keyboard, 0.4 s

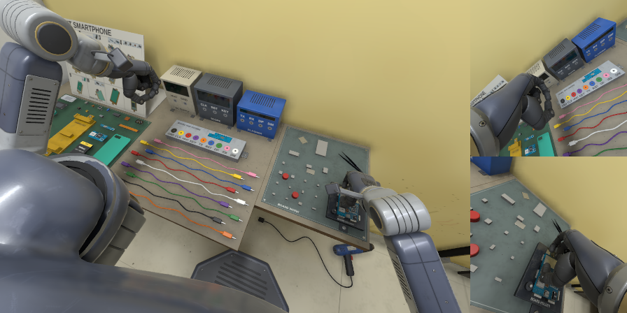R 328 539 228, 3 100 6, 38 -7 92, 15, tips 17 25 106, 17 68 108, 6 43 75, -10 40 66, -21 39 59. L -229 331 408, 0 100 0, -38 0 -93, 0, tips 17 -40 104, 21 -53 107, 6 -44 65, -10 -42 57, -22 -41 52. Base. Camera 567, 0 83 56, 100 0 0

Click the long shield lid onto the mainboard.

R> d1 f3 x1 L> thumb 0 -9 -6 index 1 8 -6 middle 0 0 -4 ring 0 -1 -4 little 0 -1 -2
